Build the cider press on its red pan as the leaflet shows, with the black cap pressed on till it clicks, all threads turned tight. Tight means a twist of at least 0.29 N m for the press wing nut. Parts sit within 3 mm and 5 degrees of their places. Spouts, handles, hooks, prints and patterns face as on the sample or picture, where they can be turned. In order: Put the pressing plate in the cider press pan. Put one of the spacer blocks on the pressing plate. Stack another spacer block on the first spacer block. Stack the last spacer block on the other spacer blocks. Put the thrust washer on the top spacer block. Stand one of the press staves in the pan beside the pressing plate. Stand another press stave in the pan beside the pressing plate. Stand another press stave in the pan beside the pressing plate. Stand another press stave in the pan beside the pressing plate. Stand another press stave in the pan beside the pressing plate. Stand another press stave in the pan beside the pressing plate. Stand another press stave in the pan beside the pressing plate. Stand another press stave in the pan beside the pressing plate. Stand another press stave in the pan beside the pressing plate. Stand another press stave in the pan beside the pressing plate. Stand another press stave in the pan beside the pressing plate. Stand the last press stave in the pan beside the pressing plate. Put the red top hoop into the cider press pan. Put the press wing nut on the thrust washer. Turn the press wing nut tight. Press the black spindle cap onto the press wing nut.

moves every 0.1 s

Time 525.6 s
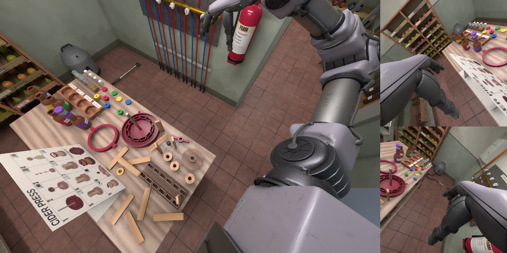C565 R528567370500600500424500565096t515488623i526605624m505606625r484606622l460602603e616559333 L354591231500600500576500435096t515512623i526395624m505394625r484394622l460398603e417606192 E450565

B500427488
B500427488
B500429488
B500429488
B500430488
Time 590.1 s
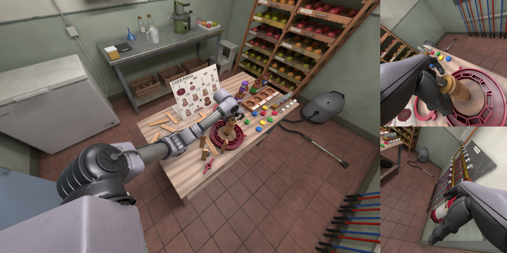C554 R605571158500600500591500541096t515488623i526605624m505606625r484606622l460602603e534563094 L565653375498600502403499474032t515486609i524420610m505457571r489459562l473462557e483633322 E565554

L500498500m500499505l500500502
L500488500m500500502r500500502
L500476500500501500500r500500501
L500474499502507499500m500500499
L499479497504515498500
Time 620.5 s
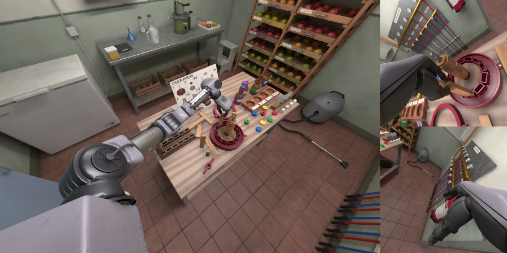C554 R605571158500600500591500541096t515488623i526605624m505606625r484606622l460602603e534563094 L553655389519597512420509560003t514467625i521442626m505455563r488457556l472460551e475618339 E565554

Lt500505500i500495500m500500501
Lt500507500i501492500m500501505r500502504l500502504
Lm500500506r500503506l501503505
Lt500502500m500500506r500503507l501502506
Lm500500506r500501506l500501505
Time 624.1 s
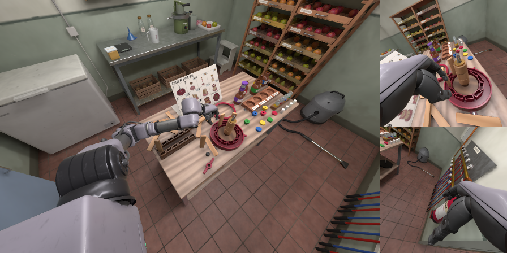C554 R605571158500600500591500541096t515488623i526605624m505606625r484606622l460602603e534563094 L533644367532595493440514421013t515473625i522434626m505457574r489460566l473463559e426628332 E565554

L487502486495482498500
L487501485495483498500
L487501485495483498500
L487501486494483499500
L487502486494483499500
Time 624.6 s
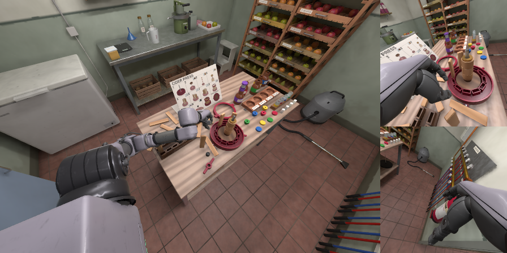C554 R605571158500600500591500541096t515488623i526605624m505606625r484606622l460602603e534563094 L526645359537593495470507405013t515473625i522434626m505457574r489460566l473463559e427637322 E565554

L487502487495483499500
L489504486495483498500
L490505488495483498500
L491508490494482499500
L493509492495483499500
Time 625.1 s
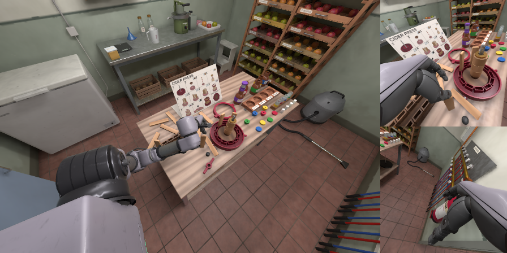C554 R605571158500600500591500541096t515488623i526605624m505606625r484606622l460602603e534563094 L520647353542591499503498400013t515473625i522434626m505457574r489460566l473463559e435649306 E565554

L495512493495483499500
L497514495495483499500
L499514498496486499500
L499512499498492499500
L499508500499496500500
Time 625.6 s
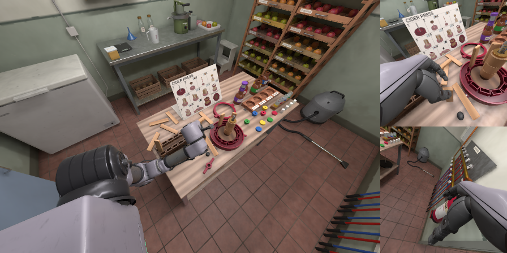C554 R605571158500600500591500541096t515488623i526605624m505606625r484606622l460602603e534563094 L518653351544590504528490405013t515473625i522434626m505457574r489460566l473463559e443654294 E565554

L500504500
hold
hold
hold
L500507500
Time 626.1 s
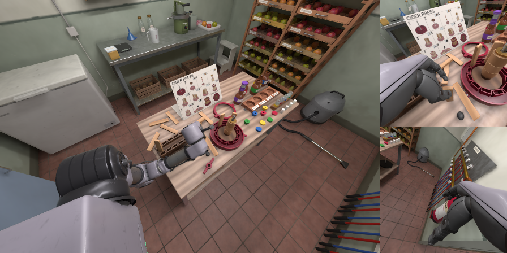C554 R605571158500600500591500541096t515488623i526605624m505606625r484606622l460602603e534563094 L518655351544590504530489405013t515473625i522434626m505457574r489460566l473463559e444654293 E565554

L500514500
L500515500
L500512500
L500507500
hold
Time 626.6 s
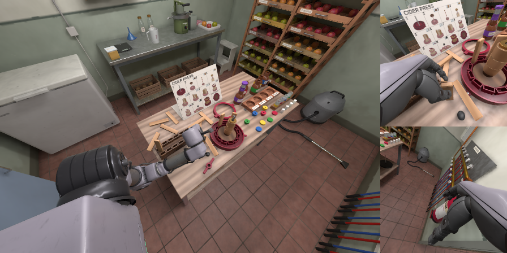C554 R605571158500600500591500541096t515488623i526605624m505606625r484606622l460602603e534563094 L518661351543590504530489405013t515473625i522434626m505457574r489460566l473463559e441654290 E565554

hold
Lt500497499i499504499
Lt500493499i499507499
Lt500494500
Li499504500
Lt500497500i499504500
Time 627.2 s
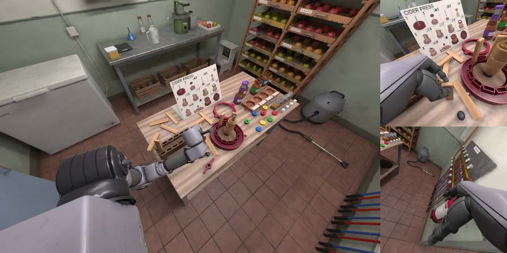C554 R605571158500600500591500541096t515488623i526605624m505606625r484606622l460602603e534563094 L518661351543590504530489405003t515467625i522441625m505457574r489460566l473463559e441654290 E565554

Lt500495500i499504500
Lt500495500i499505500
Lt501497499i500503499
Lt501493497i499507497m500500498r500499498l500500498
L500501500t501492497i499508496m500500497r500500497
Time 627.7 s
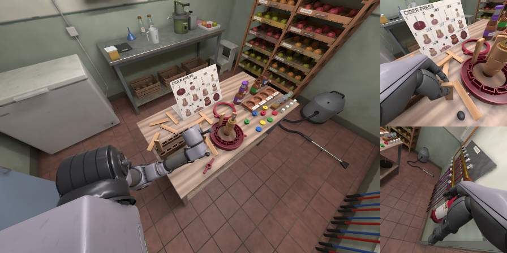C554 R605571158500600500591500541096t515488623i526605624m505606625r484606622l460602603e534563094 L518661351543590503530489405000t514465625i521443626m505457573r489460565l473463559e441654290 E565554

Lt501490497i499509497m500500497r500500497l500500497
Lm500500497r500500497
Lt502491498m500500497r500500497l500500498
Lm500500497r500500497l500500498
hold
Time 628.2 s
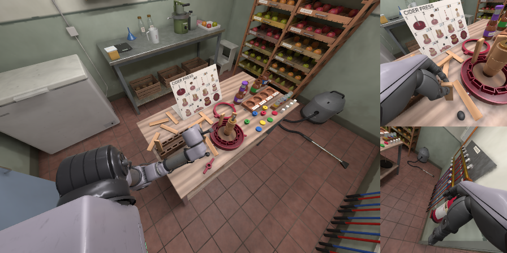C554 R605571158500600500591500541096t515488623i526605624m505606625r484606622l460602603e534563094 L518661351544590504530489405000t514464624i521443626m505457568r489460560l473463555e441654290 E565554

Lm500500497r500499497l500499498
hold
Lm500500497r500499498l500499498
L500498500
L500488500m500499498r500499499l500499498
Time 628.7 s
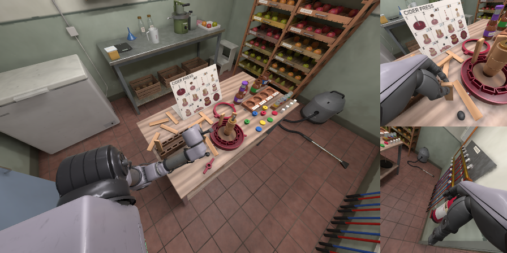C554 R605571158500600500591500541096t515488623i526605624m505606625r484606622l460602603e534563094 L518660351543590503530489405000t514464624i521443626m505457564r488459557l473461552e441654290 E565554

L501476502
L505467511
L510464522
L516474535500499500500
L521487545
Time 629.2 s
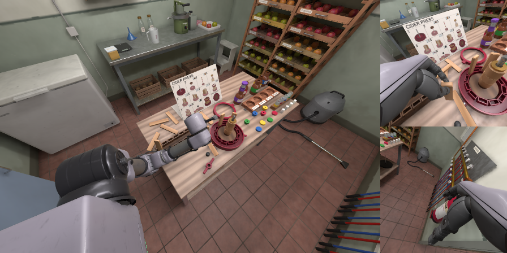C554 R605571158500600500591500541096t515488623i526605624m505606625r484606622l460602603e534563094 L522646360544590504530489405000t514464624i521443626m505456563r488458556l472461551e449650307 E565554

L524495549
L526497549
L528498548500499500500
L530498546
L533499542501499499500
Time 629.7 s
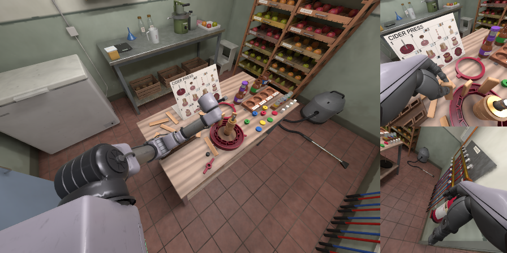C554 R605571158500600500591500541096t515488623i526605624m505606625r484606622l460602603e534563094 L537644386543590503531488406000t514464624i521443626m505456563r488458556l472461551e464639322 E565554

L536500538
L538501532501498500500
L538501523501498500500t503491497i499510496r500499499l500499500
L536504515501498500500
L529507507
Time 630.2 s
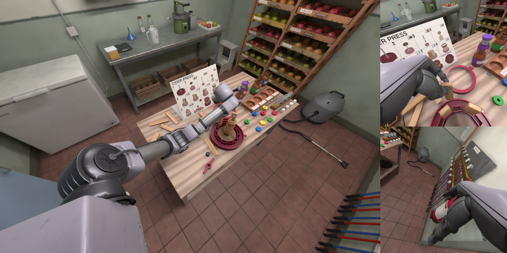C554 R605571158500600500591500541096t515488623i526605624m505606625r484606622l460602603e534563094 L556644402543590504534488407000t514465624i521444625m505456563r488457556l472460551e487628323 E565554

L518507492
L508507480
L503506479
L502504483
L502501489
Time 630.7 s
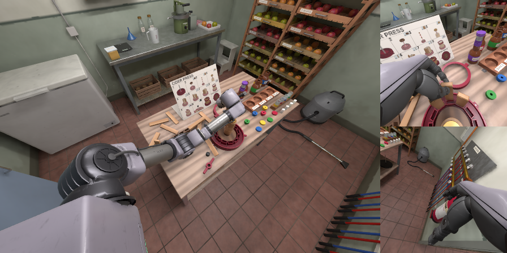C554 R605571158500600500591500541096t515488623i526605624m505606625r484606622l460602603e534563094 L561647394543590505534489407000t514465624i521444625m505456563r488457555l472460551e491631318 E565554

L501502493
hold
hold
hold
L500500500500498500500
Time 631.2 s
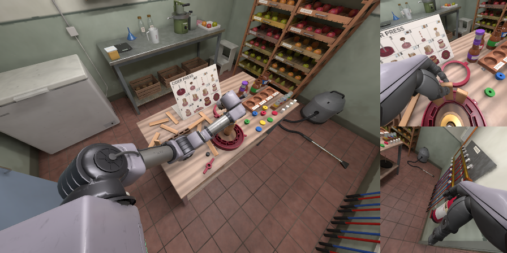C554 R605571158500600500591500541096t515488623i526605624m505606625r484606622l460602603e534563094 L561647392543590505534489407000t514465624i521444625m505456563r488457555l472460551e491632316 E565554

L500500499500495500500
L500500499500495501500
L501501499500495501500
hold
L500500499
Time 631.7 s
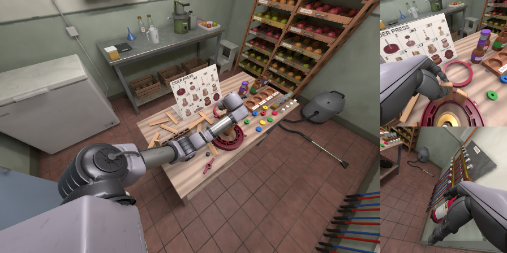C554 R605571158500600500591500541096t515488623i526605624m505606625r484606622l460602603e534563094 L561648392542590509541489410000t514465624i521444625m505456563r488457555l472460551e493631315 E565554

hold
hold
hold
hold
L500501500
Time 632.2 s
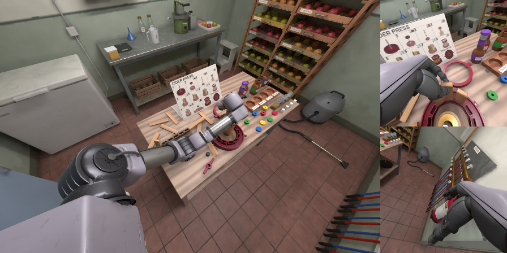C554 R605571158500600500591500541096t515488623i526605624m505606625r484606622l460602603e534563094 L561647392542590509541489410000t514465624i521444625m505456563r488457555l472460551e493631315 E565554

hold
L499501500
L500503501
L500505501
L500505500
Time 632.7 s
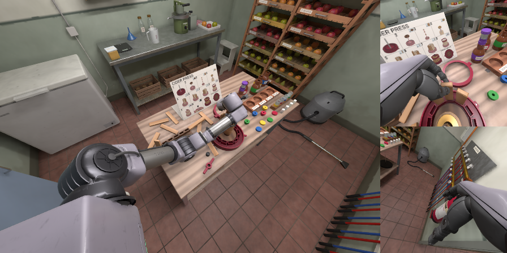C554 R605571158500600500591500541096t515488623i526605624m505606625r484606622l460602603e534563094 L561649392542590509541489410000t514465624i521444625m505456563r488457555l472460551e492631315 E565554

L500506499
L500506500
L500505500
L500505500
L500505500
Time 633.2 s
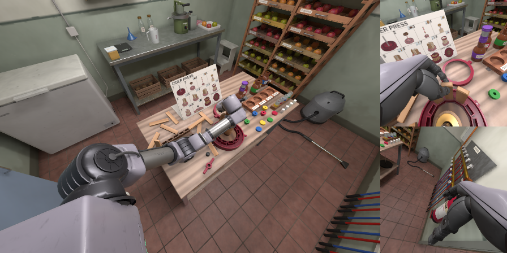C554 R605571158500600500591500541096t515488623i526605624m505606625r484606622l460602603e534563094 L561652392542590509541489410000t514465624i521444625m505456563r488457555l472460551e492632314 E565554

L500506500
L500506500
L500506500
L500505500
hold
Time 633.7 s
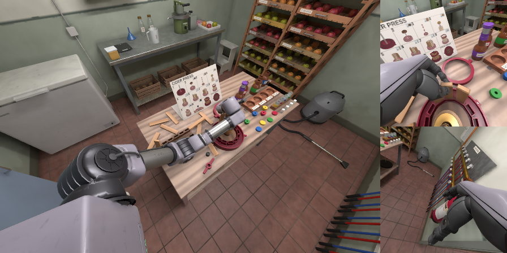C554 R605571158500600500591500541096t515488623i526605624m505606625r484606622l460602603e534563094 L561655392542590509541489410000t514465624i521444625m505456563r488457555l472460551e491633314 E565554

hold
hold
Lt502495499i500504499
Lt499500500i500501500
Lt500501500i500499500
hold
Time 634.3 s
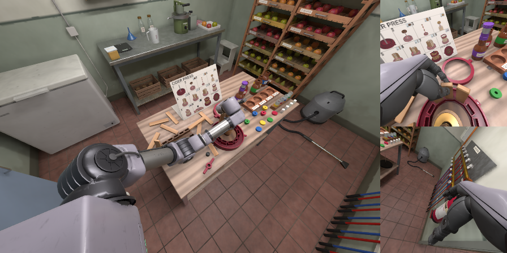C554 R605571158500600500591500541096t515488623i526605624m505606625r484606622l460602603e534563094 L561655392542590509541489410003t514466625i521442626m505456563r488457555l472460551e491633314 E565554

Lt501501500i500499500
Li500499500
Lt500505500i500495500m500500501
Lt501507500i501493500m500501505r500502505l500501504
Lm500502507r500501505l501503505
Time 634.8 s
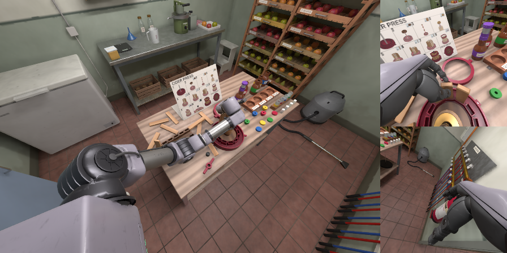C554 R605571158500600500591500541096t515488623i526605624m505606625r484606622l460602603e534563094 L561655392542590509541489410011t515472625i522436626m505456566r488458558l472461553e491633314 E565554

Lt500503500m500501507r500501505l501502506
Lm500500506r500501505l500501504
Li500499500m500499504r500501505l500500503
Lr500501504l500500502
hold
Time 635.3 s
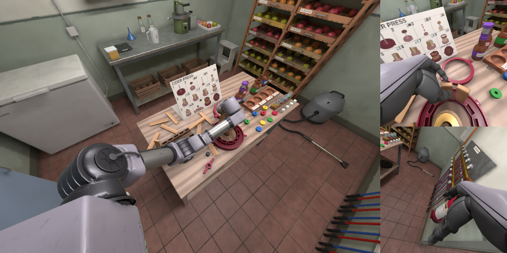C554 R605571158500600500591500541096t515488623i526605624m505606625r484606622l460602603e534563094 L561655392542590509541489410014t515474625i522434626m505456574r489460565l473462559e491633314 E565554

L500495500
L500485500
L495477496500503503500
L487476487501507507500
L478485478501510510500
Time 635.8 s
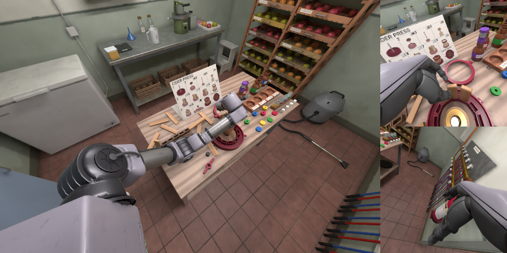C554 R605571158500600500591500541096t515488623i526605624m505606625r484606622l460602603e534563094 L557646388537593507536493407014t515474625i522434626m505456574r489460566l473462559e491633314 E565554

L472499470501511511500
L468509467501511511500
L467513466501511510500
L468512467502511510500
L469512468502510510500
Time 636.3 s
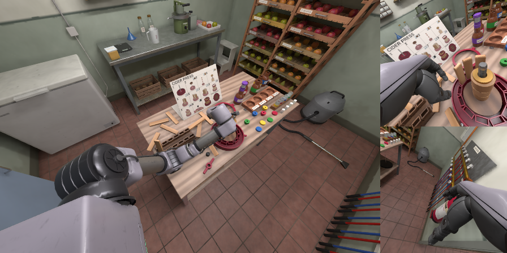C554 R605571158500600500591500541096t515488623i526605624m505606625r484606622l460602603e534563094 L539650371519598505517502401014t514474625i522434626m505456574r489460566l473462559e477645306 E565554

L474511473502509509500
L482507482501506506500
L490504490500503503500
L496502496
hold
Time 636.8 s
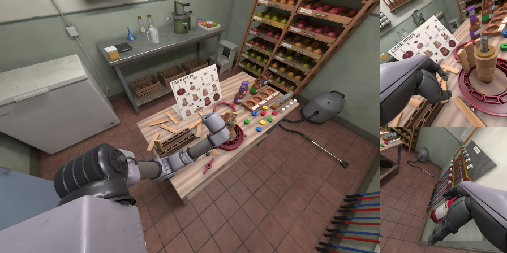C554 R605571158500600500591500541096t515488623i526605624m505606625r484606622l460602603e534563094 L532653364512599506509504401014t514474625i522434626m505456574r489460566l473462559e469650299 E565554

hold
L500500500 B500500501
B500500509
B499500523
B499500539
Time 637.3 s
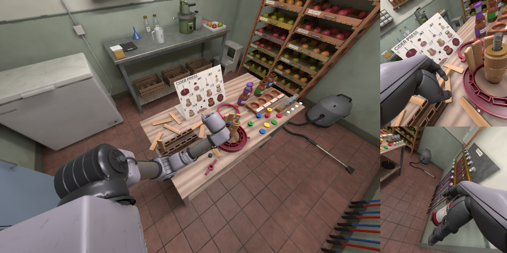C555 R608573157500600500590500543096t515488623i526605624m505606625r484606622l460602603e536564091 L530655362512599506511504401014t514474625i522434626m505456574r489460566l473462559e470651296 E565554

B499500552
B499500562
B498500567
B498501567
B498501565
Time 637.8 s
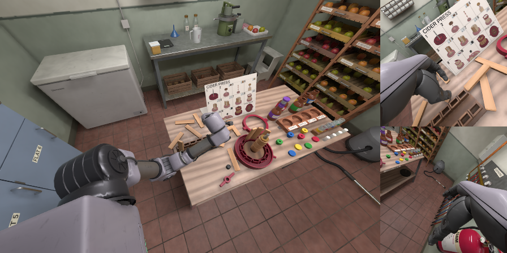C554 R608571163500600500590500544096t515488623i526605624m505606625r484606622l460602603e536562095 L527653366512599506513504401014t514474625i522434626m505456574r489460566l473462559e469649299 E565554

B499500556
B499500545
B499500531
B500500515
hold
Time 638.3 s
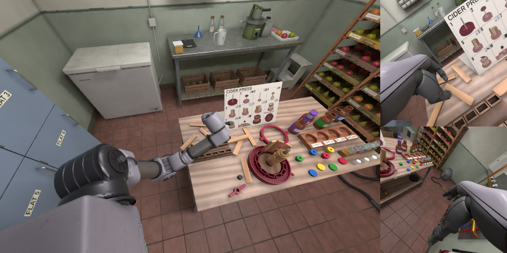C554 R607573157500600500591500541096t515488623i526605624m505606625r484606622l460602603e535564093 L533655363513599505509504401014t514474625i522434626m505456574r489460566l473462559e470651298 E565554

hold
hold
hold
L494497494500502502500
L487495486500504504500
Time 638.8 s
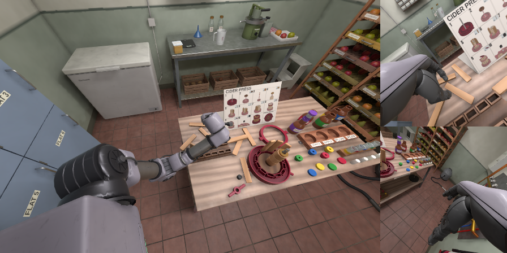C554 R607573157500600500591500541096t515488623i526605624m505606625r484606622l460602603e535564093 L531654361511599505507505400014t514474625i522434626m505456574r489460566l473462559e470651297 E565554

L478492477501507507500
L472489471501510509500
L469488469501510510500
L469488468501510511500
L468488467501511511500
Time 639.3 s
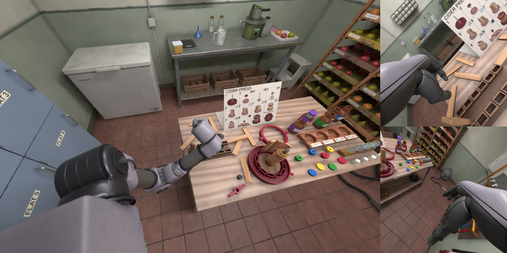C554 R607573157500600500591500541096t515488623i526605624m505606625r484606622l460602603e535564093 L515648345495600508488507401014t514474625i522434626m505456574r489460566l473462559e465655286 E565554

L469491468502510510500
L474502473502509510500
L480513478502509509500
L489517488502507506500
L496515495
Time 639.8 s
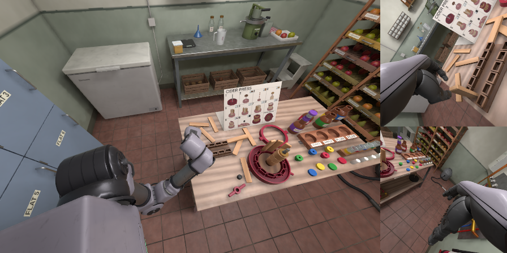C554 R607573157500600500591500541096t515488623i526605624m505606625r484606622l460602603e535564093 L504651334482598513473508404014t514474625i522434626m505456574r489460566l473462559e458657266 E565554

L500509500500501501500
hold
hold
hold
L500507500
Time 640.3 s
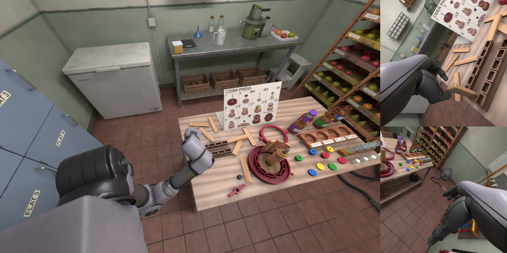C554 R607573157500600500591500541096t515488623i526605624m505606625r484606622l460602603e535564093 L504653334482597513472508404014t514474625i522434626m505456574r489460566l473462559e457657265 E565554

L500513499
L500515499
L500513500
L500508500
hold
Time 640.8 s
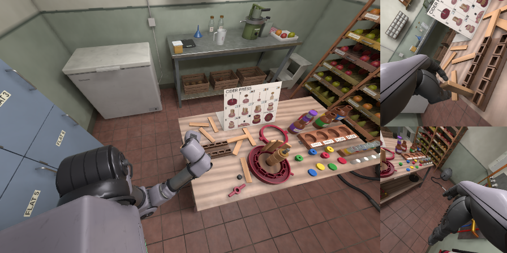C554 R607573157500600500591500541096t515488623i526605624m505606625r484606622l460602603e535564093 L504659334482597513472508404014t514474625i522434626m505456574r489460566l473462559e452657263 E565554

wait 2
Lt501497500i500503500
Lt500494500i499506500
Lt500494500i499506500
Lt500495500i499506500
Lt500495500i499506500
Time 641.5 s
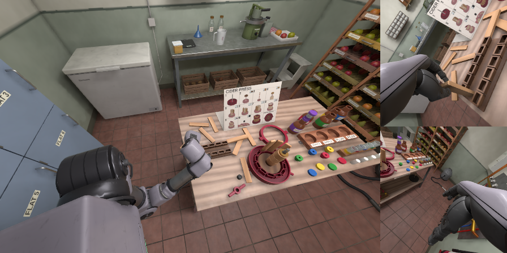C554 R607573157500600500591500541096t515488623i526605624m505606625r484606622l460602603e535564093 L504659334482598513472508404004t515468625i522440626m505456574r489460566l473462559e452657263 E565554

Lt500495500i499507500
Lt500498499i499505499
Lt501495498i499506497
Lt502490497i499509496m500500497r500500497l500500497
hold
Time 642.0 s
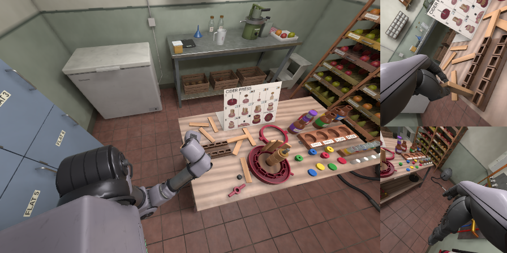C554 R607573157500600500591500541096t515488623i526605624m505606625r484606622l460602603e535564093 L504659334482598513472508404001t514466624i521444626m505456573r489460565l473462559e452657263 E565554

Lt502490497m500500497r500500497
Lm500500497r500500497l500500498
Li499509496m500500497l500500498
Lm500500497r500500497l500500498
hold
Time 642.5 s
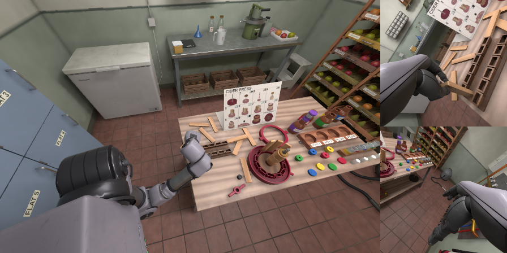C554 R607573157500600500591500541096t515488623i526605624m505606625r484606622l460602603e535564093 L504659334482598513472508404000t514465624i521444626m505456568r489460560l473462555e452657263 E565554

Lm500500497r500499497l500499498
hold
hold
L500498500m500499498r500499498l500499498
L500488500
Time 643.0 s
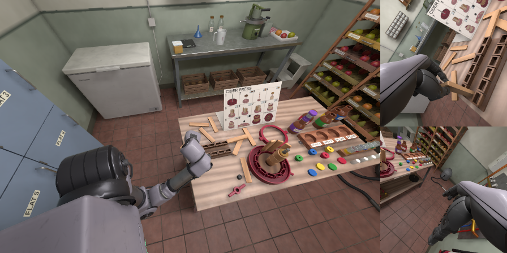C554 R607573157500600500591500541096t515488623i526605624m505606625r484606622l460602603e535564093 L504659334482597513472508404000t514465624i521444625m505456565r488458557l473461552e452657263 E565554

L501476501500501500500
L503470501500507501500
L506469501500513501500
L513476503500517500500
L520484505500519500500
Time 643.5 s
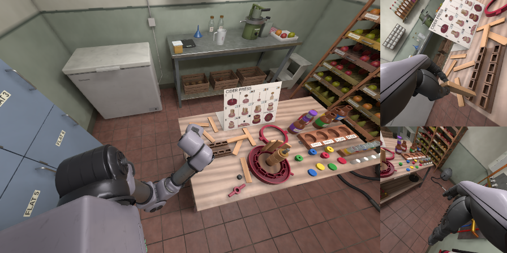C554 R607573157500600500591500541096t515488623i526605624m505606625r484606622l460602603e535564093 L507645335484597516456508410000t514465624i521444625m505455564r488458556l472461551e462657270 E565554

L525493506500519500500
L528499506500519500500
L529502506500519500500
L529502504499519499500
L532502502499520499500
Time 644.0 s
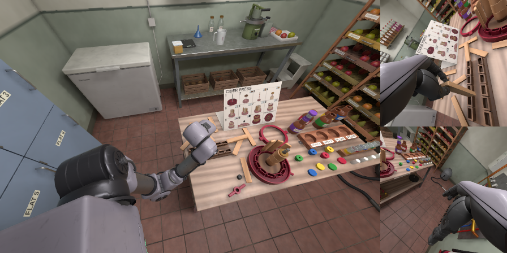C554 R607573157500600500591500541096t515488623i526605624m505606625r484606622l460602603e535564093 L522644338490597520427507432000t514465624i521444625m505455564r488458556l472461551e465656280 E565554

L537501501500519499500
L545502498500518499500
L553502496500518499500
L556501494500517500500
L555500493500516500500
